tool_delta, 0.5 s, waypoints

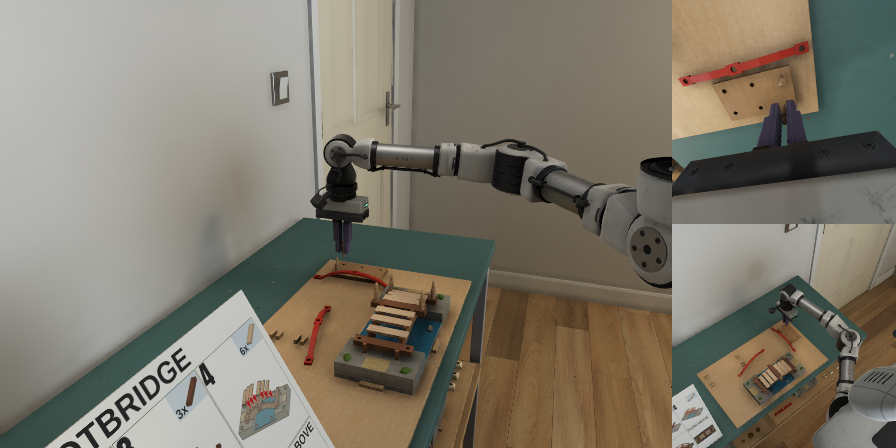R 4 461 1089, 0 100 0, -92 0 39, 9. Base. Camera 529, -1 35 94, 100 3 0

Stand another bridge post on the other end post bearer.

R659422463500500500498
